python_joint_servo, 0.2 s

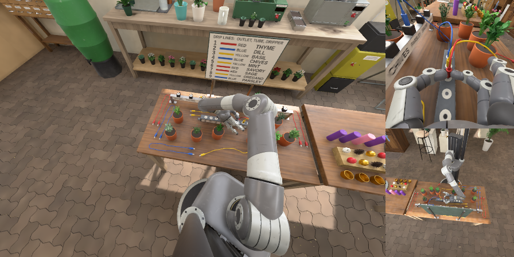R joints -20 78 40 77 137 -133 110, 604 216 69, 38 -83 -41, -90 -43 6, 6, tips 0 -17 158, 30 95 176, 0 12 162, -30 95 176. Torso joints 746. Base. Head 35 61. Camera -6 195 857, 40 28 -87, 57 -82 0
arm.servo_j([-0.354, 1.370, 0.697, 1.344, 2.382, -2.320, 1.921])
arm.gripper.move(0.006)
arm.move_thumb(0.000, -0.017, 0.158)
arm.move_index(0.030, 0.095, 0.176)
arm.move_middle(0.000, 0.012, 0.162)
arm.move_ring(-0.030, 0.095, 0.176)
torso.move(0.746)
base.move(0.000, 0.000, 0.000)
head.move(0.612, 1.061)

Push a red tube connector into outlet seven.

arm.servo_j([-0.359, 1.381, 0.695, 1.331, 2.378, -2.316, 1.915])
arm.gripper.move(0.000)
arm.move_thumb(0.000, -0.001, 0.148)
arm.move_index(0.030, 0.094, 0.177)
arm.move_middle(0.000, -0.012, 0.145)
arm.move_ring(-0.030, 0.094, 0.176)
